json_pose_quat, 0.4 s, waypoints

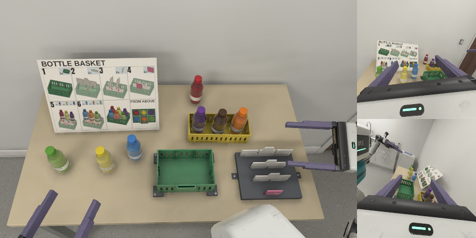R 405 -240 1117, 27 95 -14, 94 -23 24, 99. L 335 354 1105, 89 -44 -7, -40 -86 32, 128. Base. Camera 112 141 1812, 51 -10 -85, -15 -99 3
{"right": {"position": [0.405, -0.240, 1.117], "rotation": [0.327, -0.542, -0.525, -0.568], "gripper": 0.099}, "left": {"position": [0.335, 0.354, 1.105], "rotation": [0.262, 0.730, -0.046, 0.630], "gripper": 0.128}, "base": [0.000, 0.000, 0.000]}

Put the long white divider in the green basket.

{"right": {"position": [0.447, -0.259, 1.033], "rotation": [0.315, -0.610, -0.559, -0.465], "gripper": 0.047}}
